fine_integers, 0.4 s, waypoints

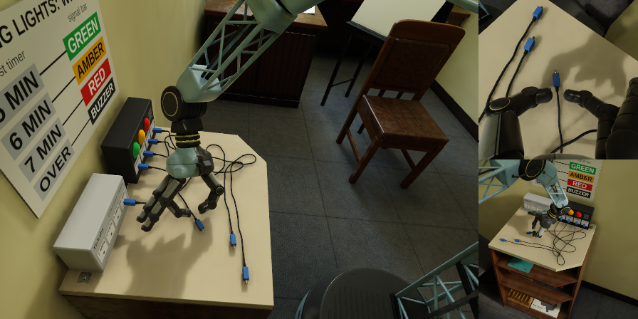R 753 -2 23, -27 52 -81, 77 62 14, 18, tips 0 -22 157, 30 125 157, 0 19 160, -30 125 157. Camera 625 364 628, 7 -70 -71, -97 -21 11
75269,-204,2327,-10657,-23729,-5235,1805,0,-2190,15739,3034,12472,15686,0,1945,15993,-3034,12451,15715

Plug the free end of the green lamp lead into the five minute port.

74688,510,592,-10837,-23650,-5409,1815,0,-2201,15747,3034,12383,15714,0,1912,16005,-3034,12440,15725
